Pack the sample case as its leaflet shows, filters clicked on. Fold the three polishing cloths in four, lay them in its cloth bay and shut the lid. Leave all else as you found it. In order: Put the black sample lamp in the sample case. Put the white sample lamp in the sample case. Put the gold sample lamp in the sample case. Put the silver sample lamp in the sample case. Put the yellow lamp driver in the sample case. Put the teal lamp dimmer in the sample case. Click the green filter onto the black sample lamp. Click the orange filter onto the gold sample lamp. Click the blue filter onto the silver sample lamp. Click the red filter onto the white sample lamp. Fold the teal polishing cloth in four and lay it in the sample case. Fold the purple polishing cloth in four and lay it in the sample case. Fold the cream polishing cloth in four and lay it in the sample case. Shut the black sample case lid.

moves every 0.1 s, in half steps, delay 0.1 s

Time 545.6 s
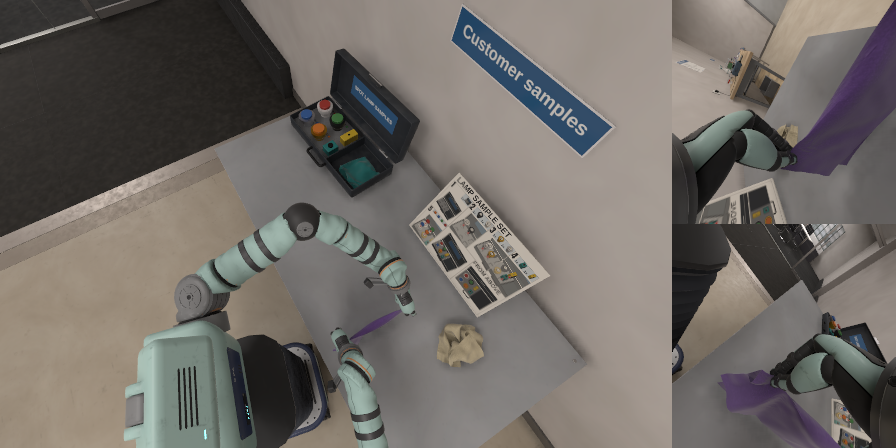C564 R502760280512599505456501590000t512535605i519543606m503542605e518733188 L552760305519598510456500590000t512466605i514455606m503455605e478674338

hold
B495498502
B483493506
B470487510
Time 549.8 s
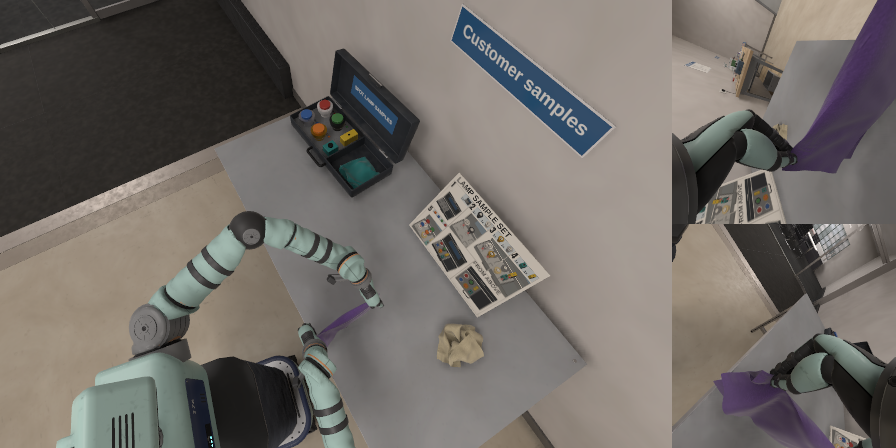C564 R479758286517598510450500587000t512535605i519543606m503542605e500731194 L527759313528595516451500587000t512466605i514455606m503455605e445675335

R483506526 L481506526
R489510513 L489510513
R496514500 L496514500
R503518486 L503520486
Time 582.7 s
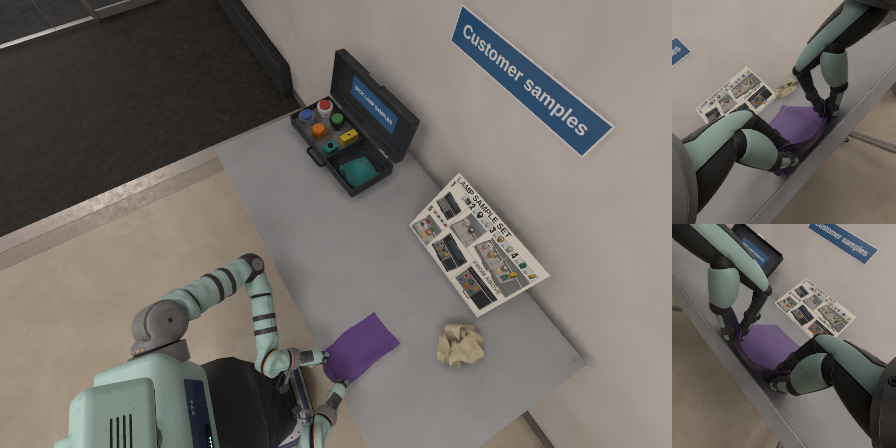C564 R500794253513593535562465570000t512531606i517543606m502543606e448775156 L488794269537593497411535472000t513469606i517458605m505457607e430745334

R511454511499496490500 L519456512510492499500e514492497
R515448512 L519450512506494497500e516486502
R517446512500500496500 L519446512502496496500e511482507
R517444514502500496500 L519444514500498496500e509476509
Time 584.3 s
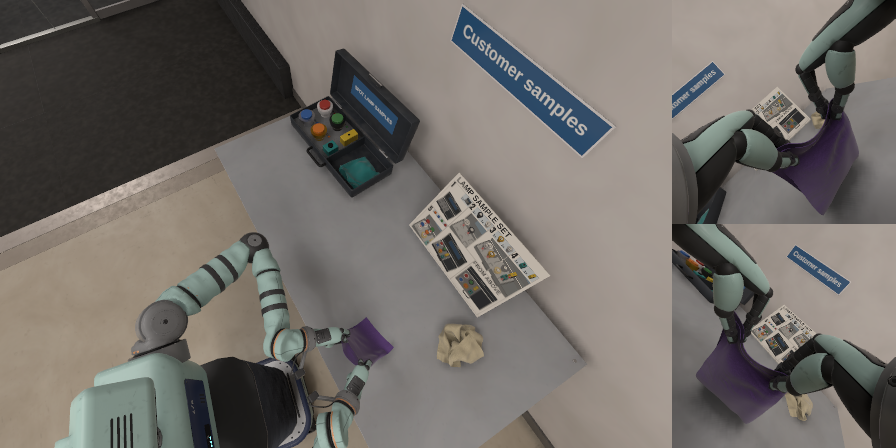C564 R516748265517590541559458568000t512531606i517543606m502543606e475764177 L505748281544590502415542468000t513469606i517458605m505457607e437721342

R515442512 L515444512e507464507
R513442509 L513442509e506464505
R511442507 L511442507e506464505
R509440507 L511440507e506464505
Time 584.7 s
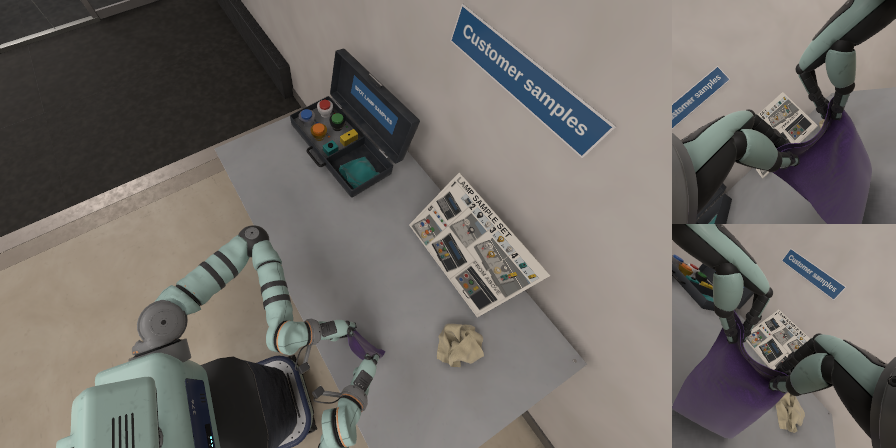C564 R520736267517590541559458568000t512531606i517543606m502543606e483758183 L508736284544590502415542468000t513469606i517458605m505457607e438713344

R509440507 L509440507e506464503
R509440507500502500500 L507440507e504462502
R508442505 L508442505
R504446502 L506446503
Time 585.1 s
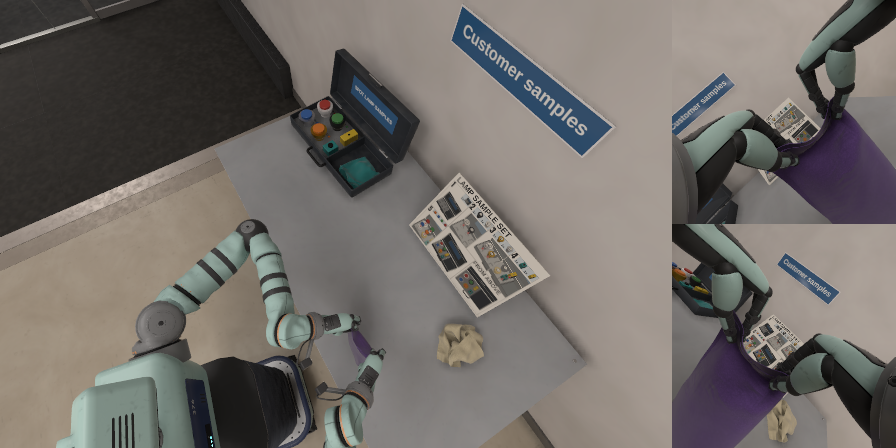C564 R522723269517590541560458568000t512531606i517543606m502543606e489750189 L510723286544590502415542468000t513469606i517458605m505457607e439705344

R504454502 L502454502
R502466500 L502464500
R500476500 L500476500
hold
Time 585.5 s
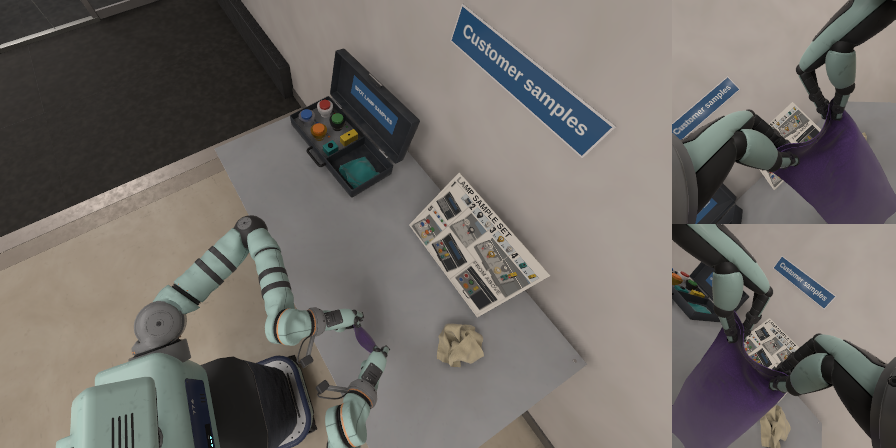C564 R523716270517590541560458568000t512531606i517543606m502543606e493745192 L511716286544590502415542468000t513469606i517458605m505457607e440700344

L498494498
hold
hold
hold
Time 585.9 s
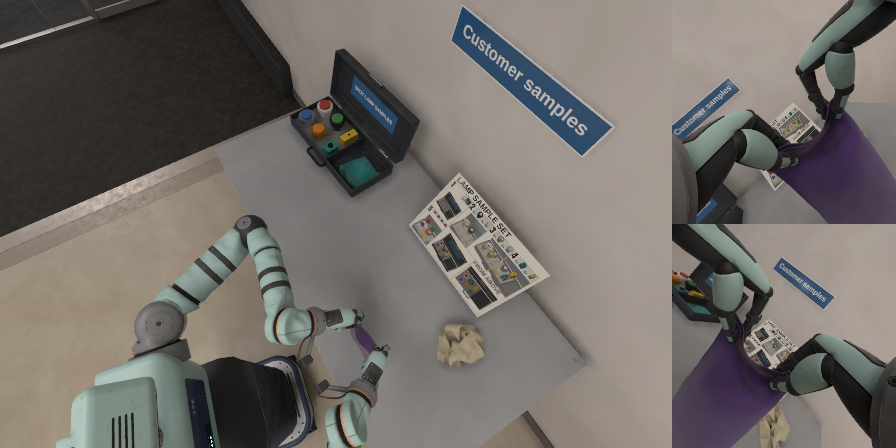C564 R523716270517590541560458568000t512531606i517543606m502543606e493744192 L511716286544590502415542468000t513469606i517458605m505457607e440700344

hold
hold
R496496496
hold
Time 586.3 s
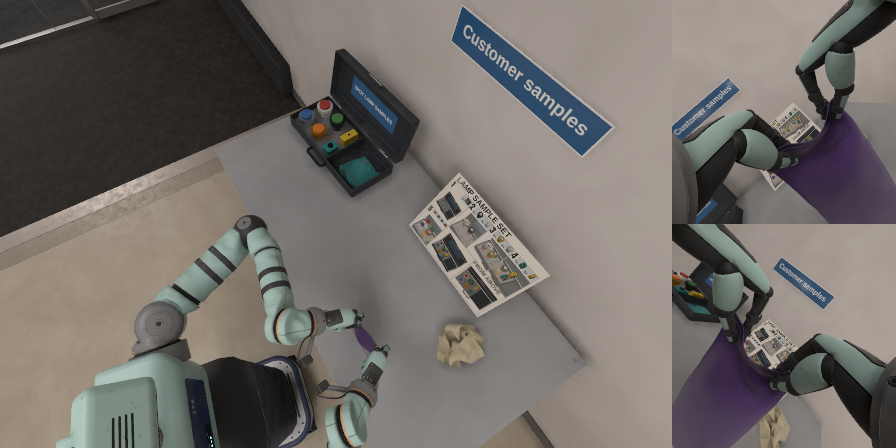C564 R523716270517590541560458568000t512531606i517543606m502543606e493744192 L511716286544590502415542468000t513469606i517458605m505457607e440700344

hold
hold
hold
hold
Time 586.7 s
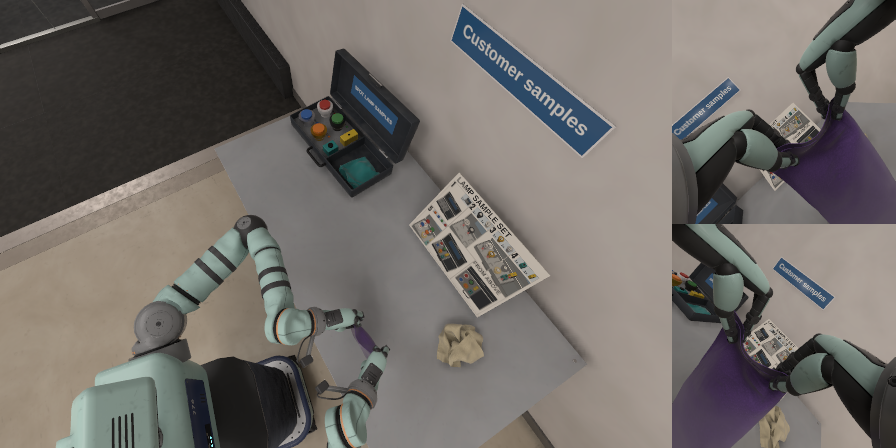C564 R523716270517590541560458568000t512531606i517543606m502543606e493744192 L511716286544590502415542468000t513469606i517458605m505457607e440700344

hold
hold
hold
hold
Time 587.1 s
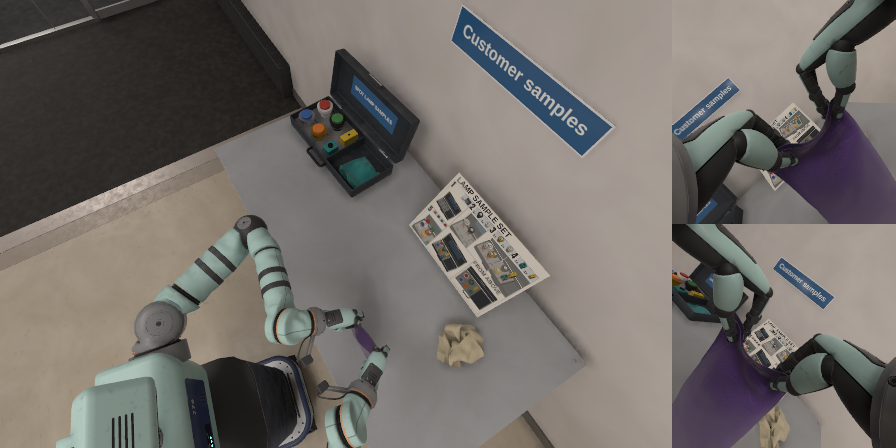C564 R523716270517590541560458568000t512531606i517543606m502543606e493744192 L511716286544590502415542468000t513469606i517458605m505457607e440700344

hold
hold
B500502501
B502508502
B504516504
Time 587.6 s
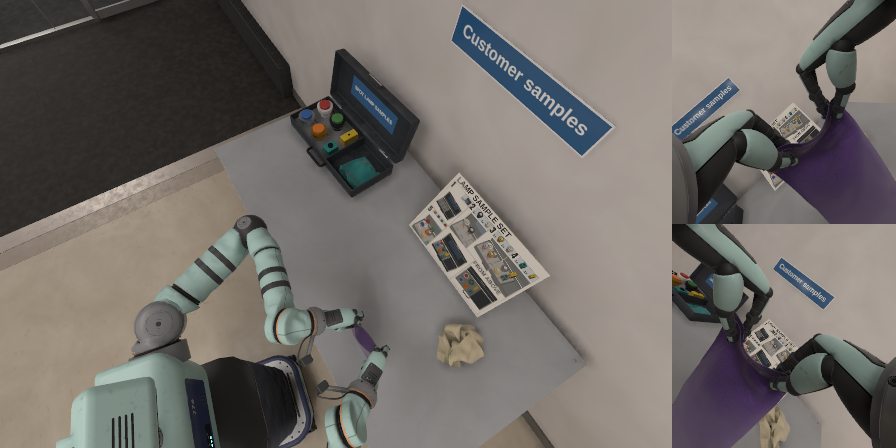C564 R522715270517590541560457568000t512531606i517543606m502543606e493744193 L511715287544590502415542468000t513469606i517458605m505457607e439700346

B506523506
B508530508
B510536509
B511543511
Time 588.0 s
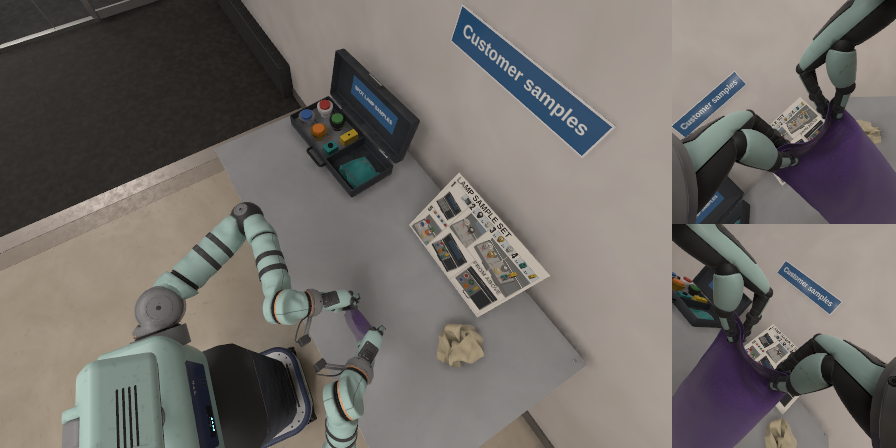C564 R520716287516590541558458570000t512531606i517543606m502543606e492744208 L508716303544590503416542466000t513469606i517458605m505457607e435700360

B512548513
B514553514
B515558515
R498498504 B516562516
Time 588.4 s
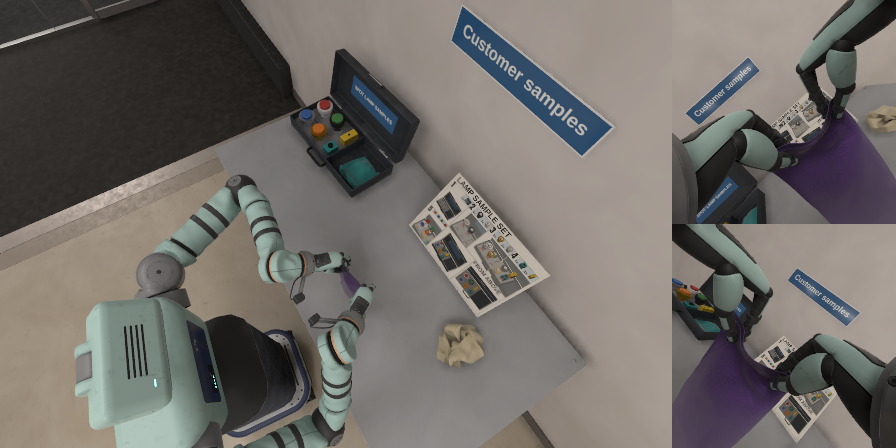C564 R515716315514590542555458572000t512531606i517543606m502543606e490744236 L502715331544590505418542462000t513469606i517458605m505457607e427700384

B516564517
B517566517
B517568517
B517569518
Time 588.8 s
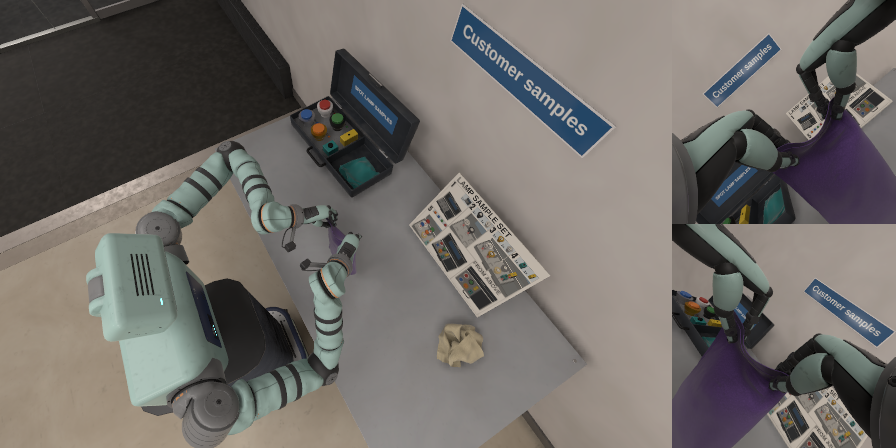C564 R507716351512590543551458575000t512531606i517543606m502543606e486745270 L493716366543590507420542458000t513469606i517458605m505457607e415700416

B517568518
B517567517
B517565517
B516563516
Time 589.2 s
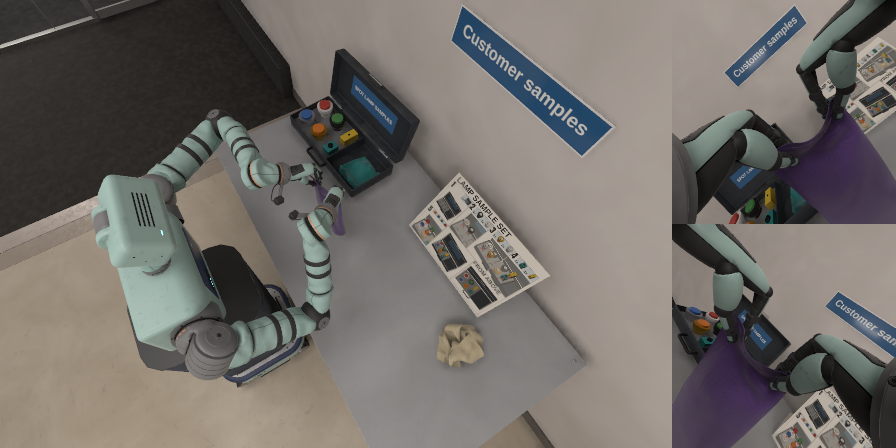C564 R496716388510590543547458577000t512531606i517543606m502543606e480745305 L482716402543590509422542454000t513469606i517458605m505457607e402700446

B515559515
B514554514
B513550514
B512545512
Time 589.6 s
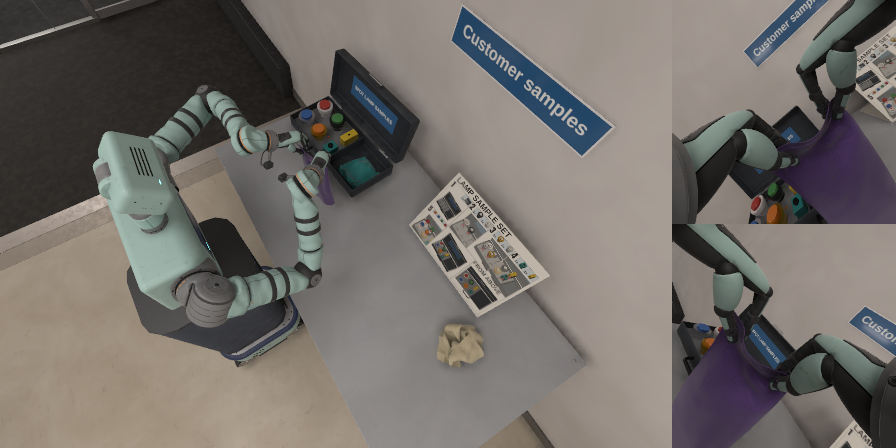C564 R486716417508590543544458579000t512531606i517543606m502543606e474745333 L471716431543590511424542450000t513469606i517458605m505457607e389700471

B510539510
B508532508
B507525507
B505518505
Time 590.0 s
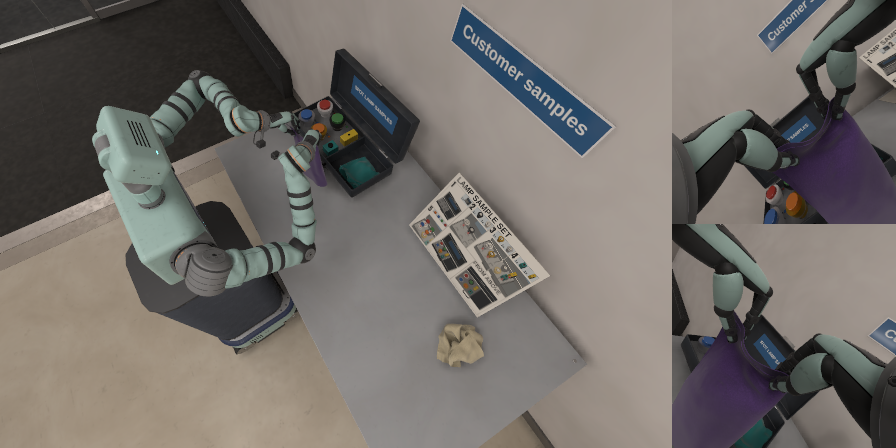C564 R479716434506590544541458581000t512531606i517543606m502543606e469745350 L464716448542590512426542448000t513469606i517458605m505457607e381700486

B503511503
hold
hold
hold
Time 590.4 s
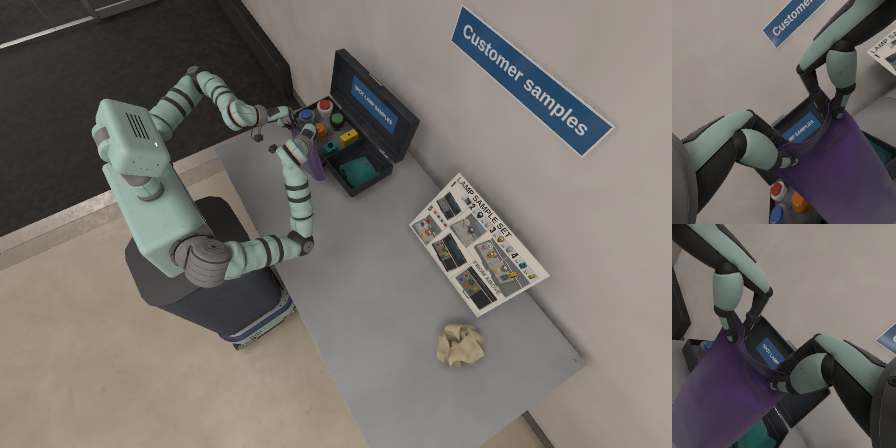C564 R478716437506590544541458581000t512531606i517543606m502543606e468745354 L463716450542590513426542448000t513469606i517458605m505457607e380700489

hold
L498498502
R504498502500502500500 L506498505500502500500
R514496503500504500500 L515496506500504500500
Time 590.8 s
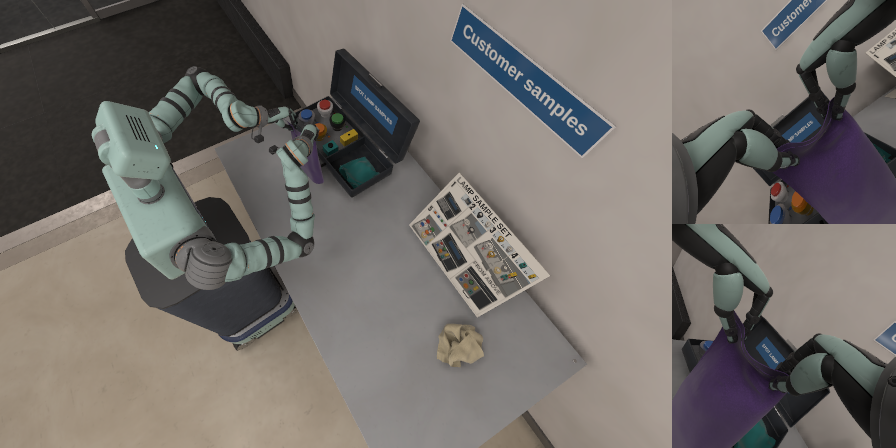C564 R478716437506590544542458581000t512531606i517543606m502543606e468744354 L463716451542590512425542448000t513469606i517458605m505457607e379701489

R524496505500506500500 L527496509500506500500
R532496505500508500500 L535496510500508500500
R538496506500510500500 L541496512500510498500
R539498508500512498500 L543498515500512498500
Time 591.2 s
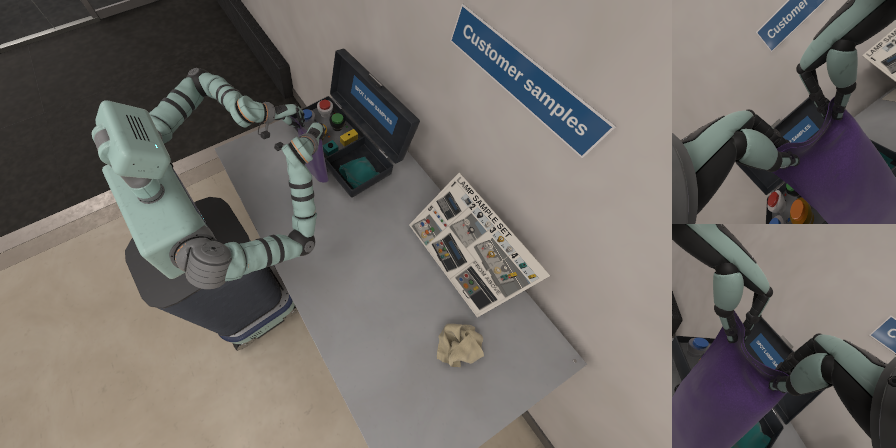C564 R485716439508590543546458578000t512531606i517543606m502543606e470742354 L471715453543590510423542453000t513469606i517458605m505457607e381702488

R539498510502512498500 L544498517500512500500
R537496510502510500500 L544496517500510498500
R539496508500510500500 L543496515500510498500
R540496506500512498500 L543496515500512498500
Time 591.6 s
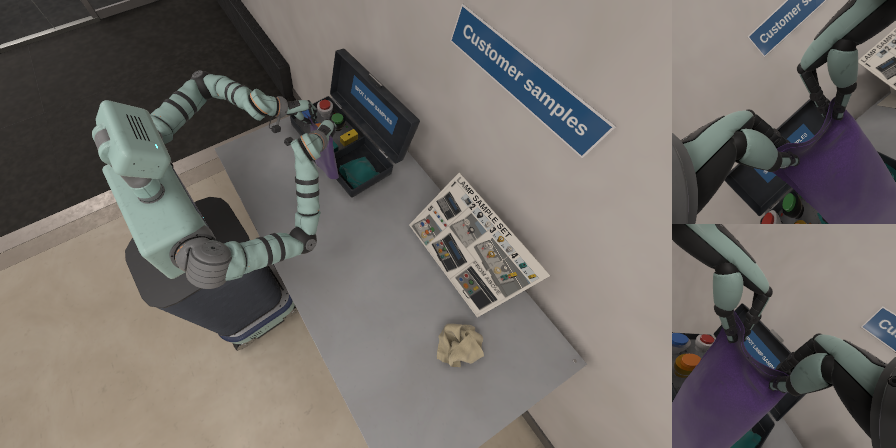C564 R495716442512590542553458574000t512531606i517543606m502543606e471740355 L481716457543590506419542459000t513469606i517458605m505457607e383704487

R539496508500512498500 L545496515500512498500
R537496508502512500500 L543496515500510498500
R533496508502510500500 L539496514500508500500
R528496505500508498500 L531496511500508500500
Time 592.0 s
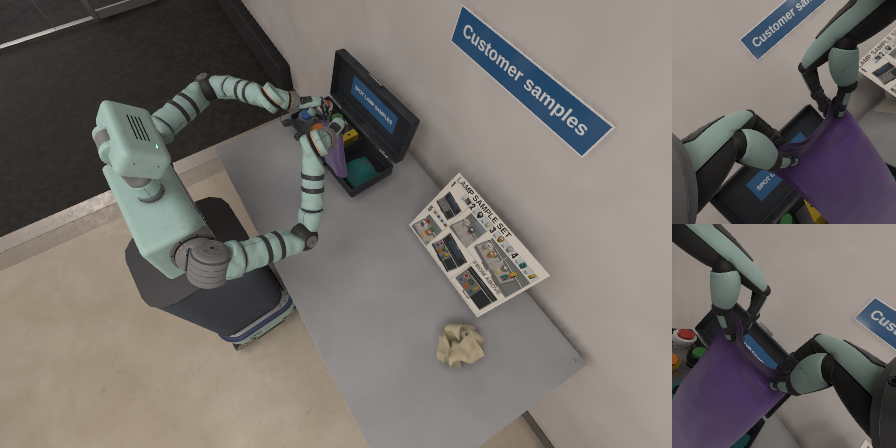C564 R503716444516590542559458569000t512531606i517543606m502543606e472737357 L491716461544590502416542466000t513469606i517458605m505457607e387704485

R520496502500506498500 L521496506500506498500
R512496501500504500500 L514496503500504498500
hold
hold
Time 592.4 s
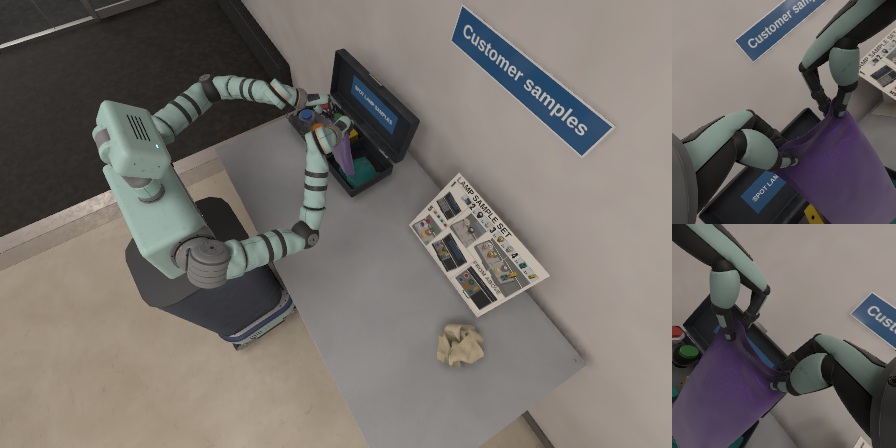C564 R507715445517590541561458567000t512531606i517543606m502543606e473735357 L495715462544590501415542469000t513469606i517458605m505457607e389704483

hold
hold
hold
hold
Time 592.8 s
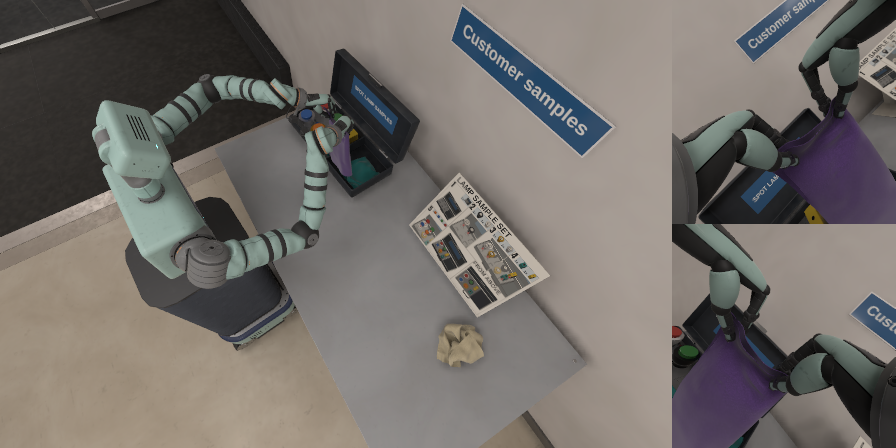C564 R507715445517590541561458567000t512531606i517543606m502543606e473736357 L495715462545590501415543469000t513469606i517458605m505457607e389704484

hold
hold
hold
R498496500
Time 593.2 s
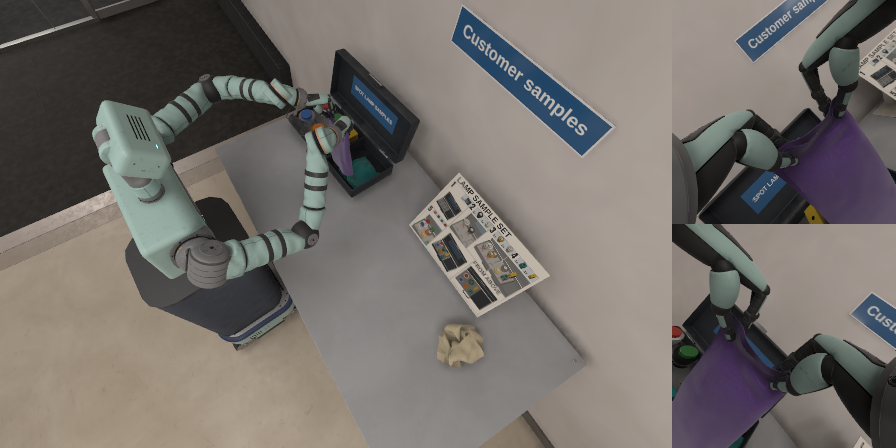C564 R507715445517590541561458567000t512531606i517543606m502543606e473736357 L495716462545590501415543469000t513469606i517458605m505457607e389704484

L496496500
hold
L498496498
hold
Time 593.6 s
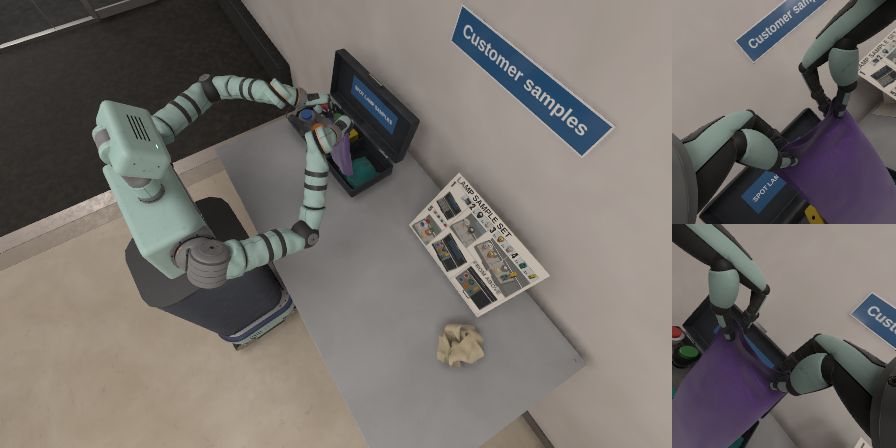C564 R507715445517590541561458567000t512531606i517543606m502543606e473735357 L495715462545590501415543469000t513469606i517458605m505457607e389704484

hold
hold
hold
hold
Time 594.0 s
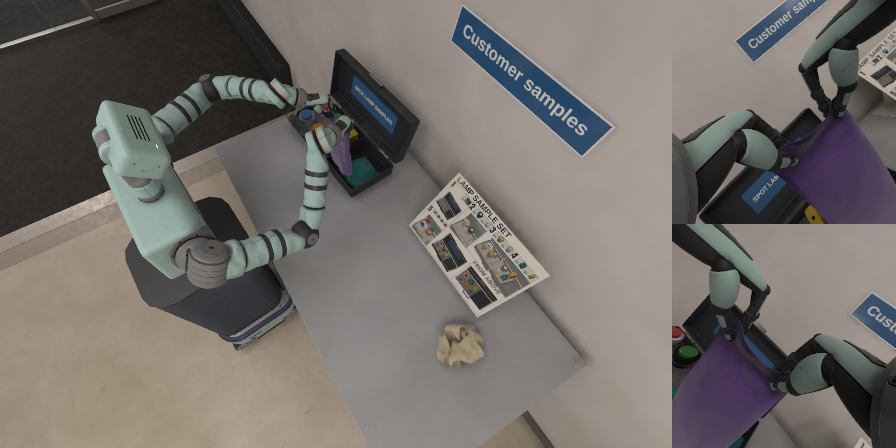C564 R507715445517590541561458567000t512531606i517543606m502543606e473735357 L495715462545590501415543469000t513469606i517458605m505457607e389704484

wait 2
R498498496
R499500494 L498500496
R497504494 L497504492
R497510490 L497510490
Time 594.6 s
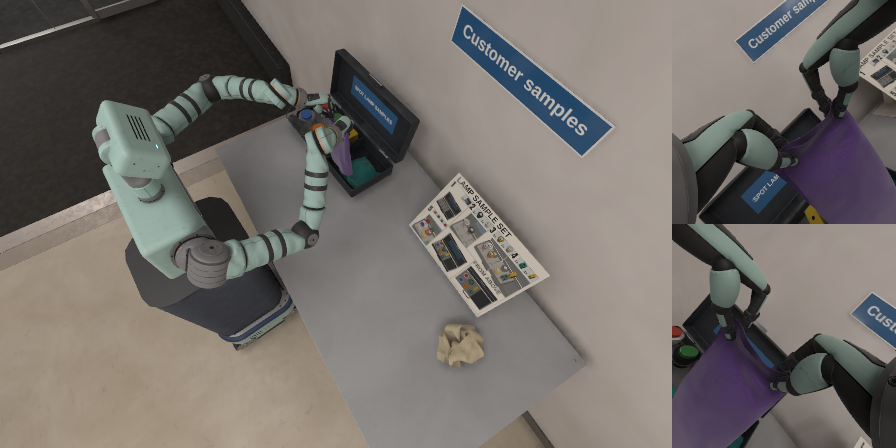C564 R507716445517590541561458567000t512531606i517543606m502543606e472736357 L495716462545590501415543469000t513469606i517458605m505457607e389705484

R497516488 L497514488
R497518490 L497518490
R497518492 L499520492
R496520496 L499522494
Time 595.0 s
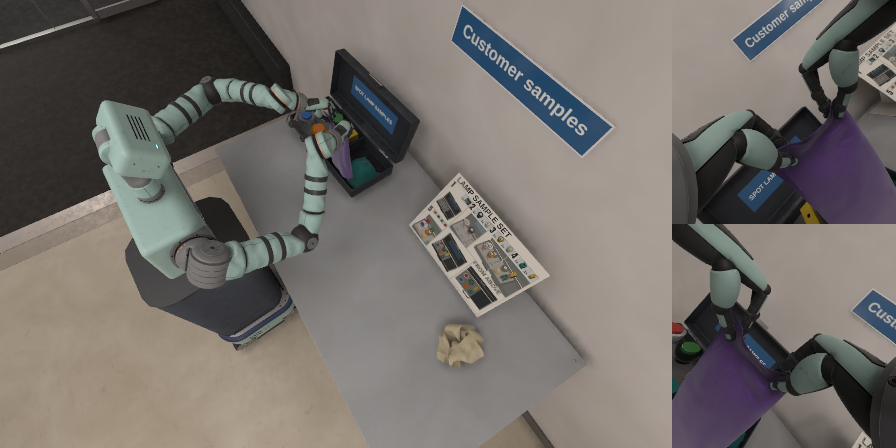C564 R506720443517590541561458567000t512531606i517543606m502543606e472740354 L495720460545589501415543469000t513469606i517458605m505457607e389708483

R498522498 L498522498
R498522498 L498520498e500506500
R498520500 L498520500502500500500
R504516502502500498500 L504516502
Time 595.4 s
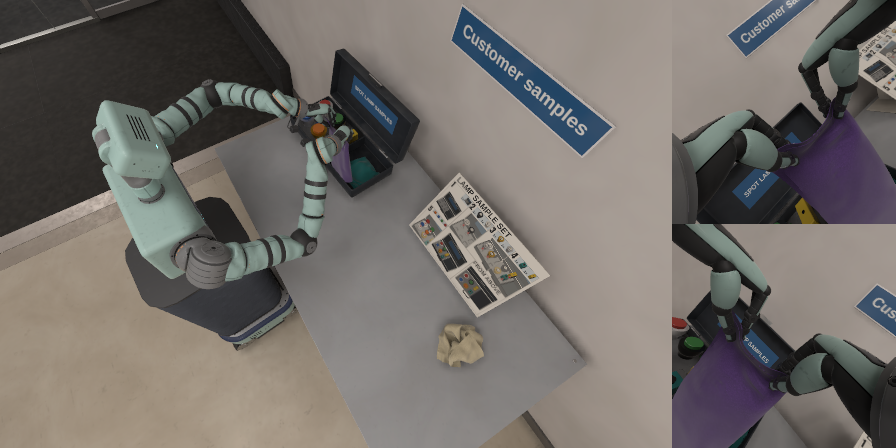C564 R506725443517590541560458567000t512531606i517543606m502543606e471743353 L495725460545589501415543469000t513469606i517458605m505457607e388710483

R512512505502500496500 L510512505502500498500
R515510508502500496500 L513510509502500496500
R517510510502500496500 L515510510502500496500
R515510510502500496500 L515512512502500496500
